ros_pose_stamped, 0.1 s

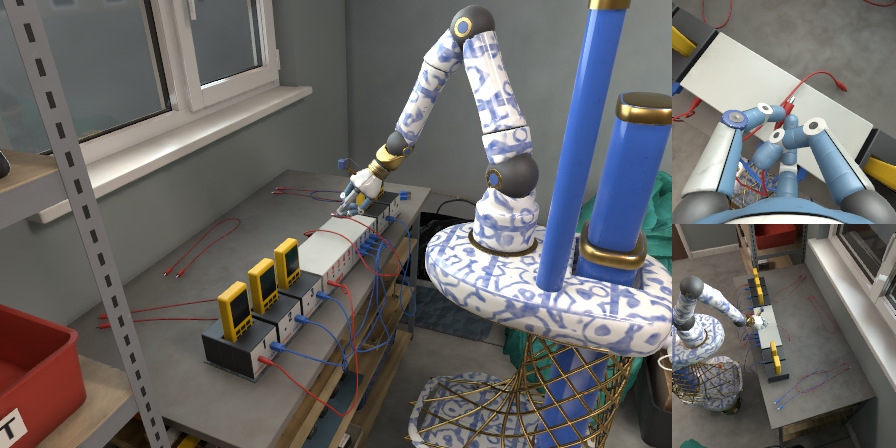R 494 10 911, 55 36 -75, 15 -93 -34, 10, tips 0 -7 142, -18 -10 95, -2 11 145. Base. Camera -53 1056 1501, 42 -78 -47, -89 -46 -4
pose: {position: {x: 0.4936, y: 0.0105, z: 0.9113}, orientation: {x: -0.936, y: -0.020, z: -0.299, w: 0.187}}
gripper: {position: 0.0100}
thumb: {thumb_x: 0.0000, thumb_y: -0.0071, thumb_z: 0.1422}
index: {index_x: -0.0179, index_y: -0.0101, index_z: 0.0948}
middle: {middle_x: -0.0023, middle_y: 0.0112, middle_z: 0.1447}
base: {forward: 0.0000, left: 0.0000, turn_left: 0.000}

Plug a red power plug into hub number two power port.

pose: {position: {x: 0.5017, y: 0.0343, z: 0.9087}, orientation: {x: -0.943, y: -0.023, z: -0.302, w: 0.136}}
gripper: {position: 0.0074}
thumb: {thumb_x: 0.0000, thumb_y: 0.0058, thumb_z: 0.1331}
index: {index_x: -0.0178, index_y: -0.0100, index_z: 0.0955}
middle: {middle_x: 0.0034, middle_y: -0.0081, middle_z: 0.1366}
base: {forward: 0.0000, left: 0.0002, turn_left: 0.000}
